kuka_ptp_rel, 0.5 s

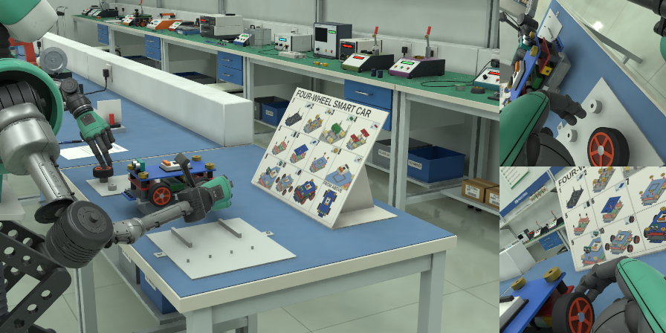R joints 20 49 -34 106 117 -16 -1, 512 -77 60, 6 95 -32, 99 0 17, 51, tips 15 12 124, 24 78 126, 6 78 125, -10 43 56, -22 41 51. L joints 104 107 -108 130 114 -54 -88, 354 296 67, 34 -1 -94, 3 100 0, 84, tips 14 3 124, 24 -96 126, 6 -96 126, -10 -40 66, -21 -39 60. Torso joints 214. Base. Camera -133 -1623 583, 43 86 -27, 89 -45 -1

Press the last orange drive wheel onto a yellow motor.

R: PTP_REL {A1 1.51, A2 -0.22, A3 -2.04, A4 -0.05, A5 -1.35, A6 1.26, A7 1.49}
R: GRIP(35.1)
R: SET_thumb({thumb_x 4.1, thumb_y 29.4, thumb_z -16.0})
R: SET_index({index_x -1.9, index_y -16.8, index_z -6.6})
R: SET_middle({middle_x -0.7, middle_y -15.7, middle_z -6.8})
R: SET_ring({ring_x -0.8, ring_y 0.1, ring_z -0.2})
L: PTP_REL {A1 -2.03, A2 -1.40, A3 -2.81, A4 -1.42, A5 -0.61, A6 3.82, A7 -2.60}
L: GRIP(52.6)
L: SET_thumb({thumb_x 0.7, thumb_y -18.0, thumb_z 0.1})
L: SET_index({index_x 0.0, index_y 15.2, index_z 0.1})
L: SET_middle({middle_x 0.0, middle_y 17.6, middle_z 0.0})
SET_base({forward 0.0, left -0.2, turn_left -0.07})
